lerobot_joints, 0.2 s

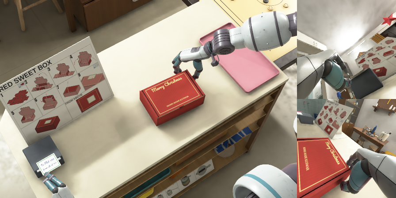R joints 110 41 -113 96 76 -27 33, 754 -70 49, -11 18 -98, 83 55 1, 50, tips 22 23 153, 30 93 154, 6 93 154. L joints 20 80 -45 92 -85 -68 162, 630 653 86, 94 15 -30, -30 -3 -95, 11, tips 21 -35 153, 24 -80 155, 8 -55 93. Torso joints 488. Base. Camera -32 662 1627, 42 -29 -86, -55 -84 1
{"right_j1.pos": 109.8, "right_j2.pos": 41.3, "right_j3.pos": -113.3, "right_j4.pos": 95.6, "right_j5.pos": 76.3, "right_j6.pos": -26.9, "right_j7.pos": 33.0, "right_grip.pos": 42, "right_thumb_x.pos": 21.5, "right_thumb_y.pos": 22.8, "right_thumb_z.pos": 153.1, "right_index_x.pos": 29.7, "right_index_y.pos": 92.6, "right_index_z.pos": 154.1, "right_middle_x.pos": 6.2, "right_middle_y.pos": 92.9, "right_middle_z.pos": 154.4, "left_j1.pos": 20.1, "left_j2.pos": 79.5, "left_j3.pos": -44.7, "left_j4.pos": 92.4, "left_j5.pos": -85.0, "left_j6.pos": -67.6, "left_j7.pos": 162.3, "left_grip.pos": 10, "left_thumb_x.pos": 21.5, "left_thumb_y.pos": -35.4, "left_thumb_z.pos": 153.4, "left_index_x.pos": 23.5, "left_index_y.pos": -79.9, "left_index_z.pos": 154.5, "left_middle_x.pos": 8.4, "left_middle_y.pos": -54.7, "left_middle_z.pos": 93.1, "t1.pos": 487.9, "forward.pos": 0.0, "left.pos": 0.0, "turn_left.pos": 0.0}

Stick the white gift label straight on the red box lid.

{"right_j1.pos": 109.8, "right_j2.pos": 41.3, "right_j3.pos": -113.3, "right_j4.pos": 95.6, "right_j5.pos": 76.4, "right_j6.pos": -26.9, "right_j7.pos": 33.0, "right_grip.pos": 42, "right_thumb_x.pos": 21.4, "right_thumb_y.pos": 23.6, "right_thumb_z.pos": 153.0, "right_index_x.pos": 29.7, "right_index_y.pos": 92.7, "right_index_z.pos": 154.1, "right_middle_x.pos": 6.2, "right_middle_y.pos": 92.8, "right_middle_z.pos": 154.4, "left_j1.pos": 21.8, "left_j2.pos": 78.0, "left_j3.pos": -44.4, "left_j4.pos": 90.3, "left_j5.pos": -86.9, "left_j6.pos": -65.3, "left_j7.pos": 164.2, "left_grip.pos": 9, "left_thumb_x.pos": 20.8, "left_thumb_y.pos": -35.8, "left_thumb_z.pos": 152.9, "left_index_x.pos": 23.4, "left_index_y.pos": -80.3, "left_index_z.pos": 154.6, "left_middle_x.pos": 9.1, "left_middle_y.pos": -54.6, "left_middle_z.pos": 93.2, "t1.pos": 487.9, "forward.pos": 0.1, "left.pos": 0.0, "turn_left.pos": 0.0}
